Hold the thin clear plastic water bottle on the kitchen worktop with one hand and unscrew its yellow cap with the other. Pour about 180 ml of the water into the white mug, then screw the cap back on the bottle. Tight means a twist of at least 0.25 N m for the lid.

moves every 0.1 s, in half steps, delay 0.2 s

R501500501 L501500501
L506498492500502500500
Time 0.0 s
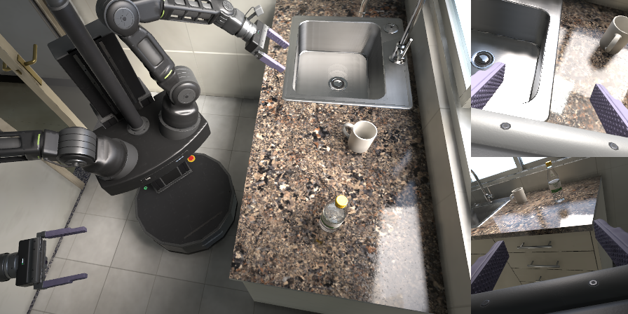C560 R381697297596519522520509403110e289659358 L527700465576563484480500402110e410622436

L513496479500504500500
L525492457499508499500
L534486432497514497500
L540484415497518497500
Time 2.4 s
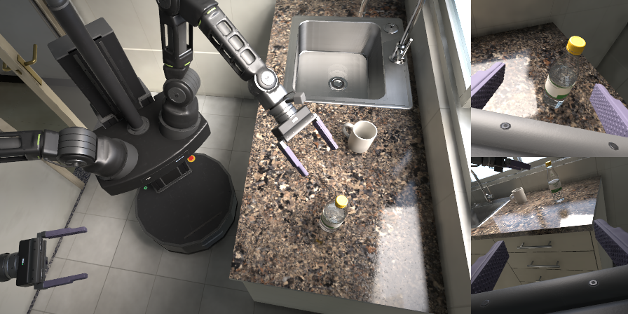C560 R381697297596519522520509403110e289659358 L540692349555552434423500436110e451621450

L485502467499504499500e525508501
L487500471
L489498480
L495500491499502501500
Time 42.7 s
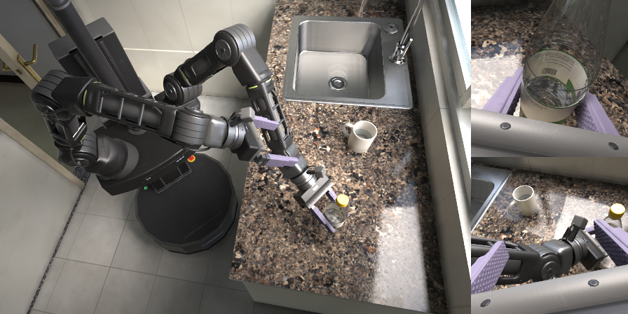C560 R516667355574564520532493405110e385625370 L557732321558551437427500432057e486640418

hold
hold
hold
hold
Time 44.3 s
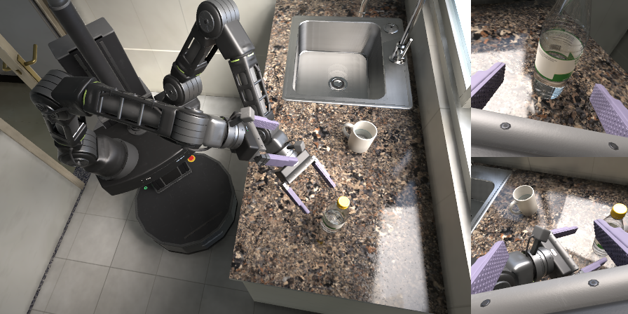C560 R516667355574564520532494405110e386625370 L542723340558550436426499433109e474628436

L491490514
hold
hold
hold
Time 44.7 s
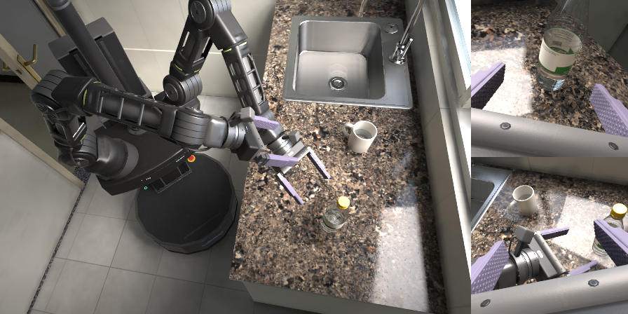C560 R516667355574564520532494405110e386625370 L540721344557551436425499433109e470627439

hold
hold
L494498500
hold
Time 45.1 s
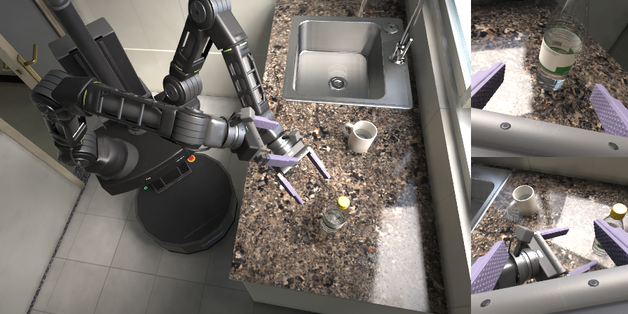C560 R516667355574564520532493405110e386625370 L540721344557551436425499433109e470627439

hold
hold
hold
hold
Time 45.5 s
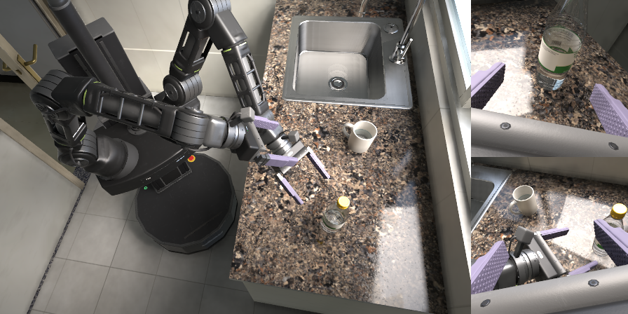C560 R516667355574564520531493405110e386625370 L540721344557551436425499433109e470627439

hold
hold
hold
hold
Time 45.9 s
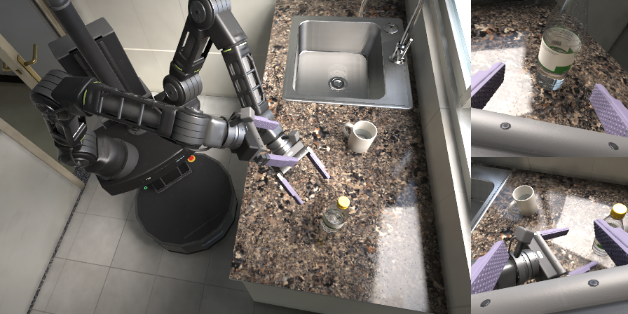C560 R516667355574564520531493405110e386625370 L540721344557551436425499433109e470627439

hold
hold
hold
hold
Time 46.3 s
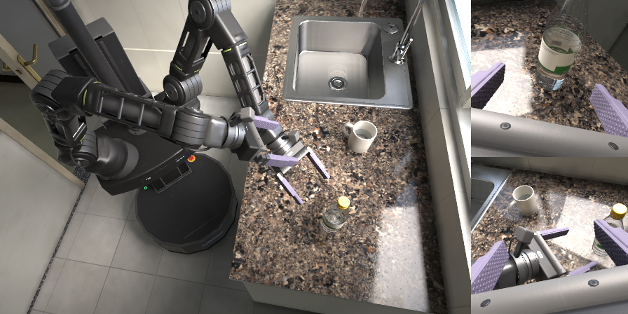C560 R516667355574564520531493405110e386625370 L540721344557551436425499433109e470627439

hold
hold
hold
hold
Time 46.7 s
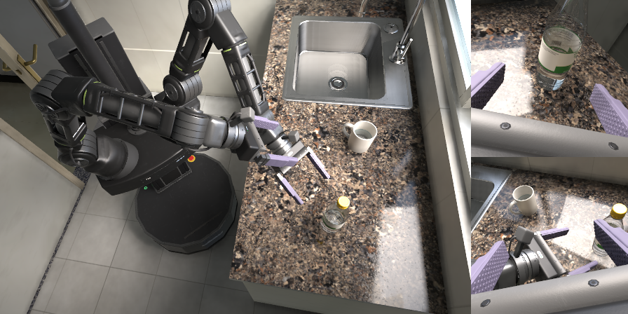C560 R516667355574564520531493405110e386625370 L540721344557551436425499433109e470627439

done
